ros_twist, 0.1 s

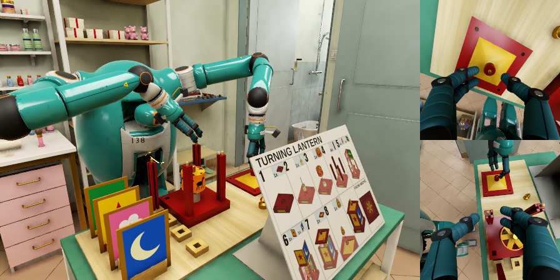R 349 47 226, 7 65 -76, 100 -9 2, 36, tips 0 -27 145, 12 26 146, -12 26 146. L 414 281 92, 0 0 -100, 37 -93 0, 38, tips 0 28 145, 12 -27 147, -12 -27 146. Base. Camera 1000 -416 459, -74 61 -30, 64 77 -1

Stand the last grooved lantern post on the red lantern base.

right_twist: {linear: {x: 0.011, y: -0.173, z: 0.038}, angular: {x: -0.83, y: 0.23, z: -0.83}}
right_gripper: {position: 0.038}
right_thumb: {thumb_x: 0.000, thumb_y: 0.000, thumb_z: 0.000}
right_index: {index_x: 0.000, index_y: 0.000, index_z: 0.000}
right_middle: {middle_x: 0.000, middle_y: 0.000, middle_z: 0.000}
left_twist: {linear: {x: 0.000, y: 0.000, z: 0.000}, angular: {x: 0.00, y: 0.00, z: 0.00}}
left_gripper: {position: 0.038}
left_thumb: {thumb_x: 0.000, thumb_y: 0.000, thumb_z: 0.000}
left_index: {index_x: 0.000, index_y: 0.000, index_z: 0.000}
left_middle: {middle_x: 0.000, middle_y: 0.000, middle_z: 0.000}
cmd_vel: {linear: {x: 0.000, y: 0.000}, angular: {z: 0.00}}
